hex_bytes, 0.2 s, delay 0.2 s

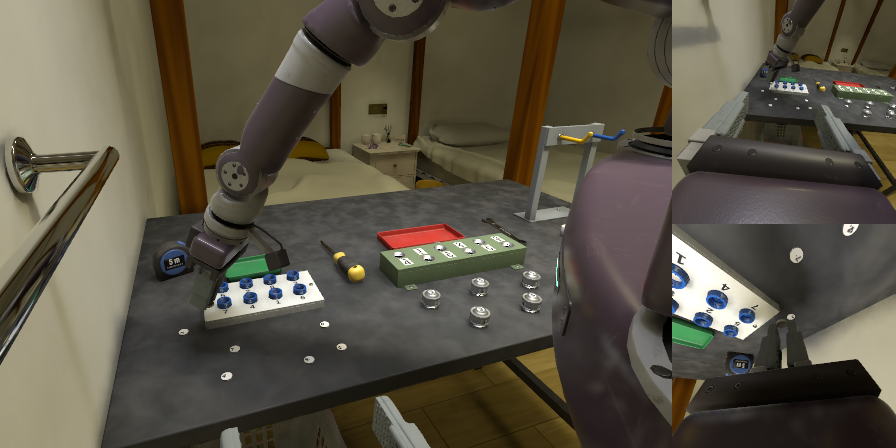R -201 343 542, -39 91 10, -24 0 -97, 14. L -13 232 194, -34 7 94, 94 8 34, 94. Camera 411, 0 38 92, 100 0 0

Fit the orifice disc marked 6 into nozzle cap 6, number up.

9326227A18548678D9FFF800800801800800800000
